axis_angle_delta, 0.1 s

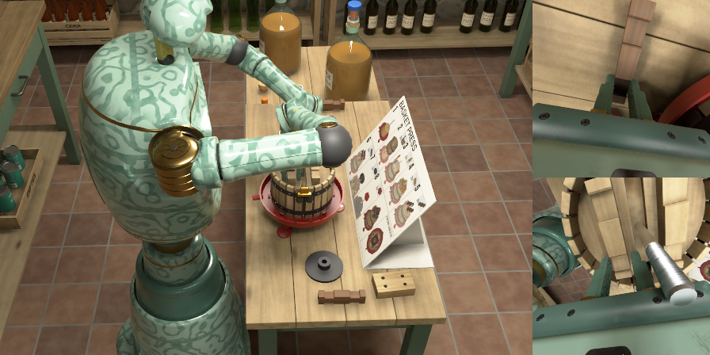R 348 -2 171, 0 0 -100, 99 -17 0, 30. L 439 202 31, 0 1 -100, -15 -99 -1, 21. Base. Camera 69 -1198 1366, 12 70 -70, 98 -18 -1

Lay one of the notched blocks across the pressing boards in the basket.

right position: 0.3 -0.4 2.5; rotation: 0.03 -0.04 -1.00 1.0; gripper: 2.9
left position: 0.4 0.2 2.5; rotation: -0.30 0.16 0.94 0.1; gripper: 0.0
